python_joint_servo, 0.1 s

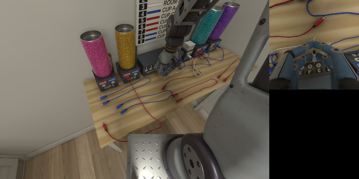R joints -3 19 126 0 35 -103, 730 21 66, 1 0 -100, -28 96 0, 0, tips 19 -7 144, 18 3 144, -18 11 146, -18 -11 146. Torso joints 353. Base. Head 0 55. Camera 304 190 493, 58 0 -82, 0 -100 0
arm.servo_j([-0.051, 0.333, 2.192, -0.002, 0.606, -1.803])
arm.gripper.move(0.000)
arm.move_thumb(0.019, -0.007, 0.144)
arm.move_index(0.018, 0.003, 0.144)
arm.move_middle(-0.018, 0.011, 0.146)
arm.move_ring(-0.018, -0.011, 0.146)
torso.move(0.353)
base.move(0.000, 0.000, 0.000)
head.move(0.000, 0.957)

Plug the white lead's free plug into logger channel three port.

arm.servo_j([-0.056, 0.367, 2.179, 0.002, 0.585, -1.961])
arm.move_thumb(0.019, 0.007, 0.137)
arm.move_index(0.018, -0.019, 0.130)
arm.move_middle(-0.018, -0.016, 0.131)
arm.move_ring(-0.018, 0.017, 0.131)
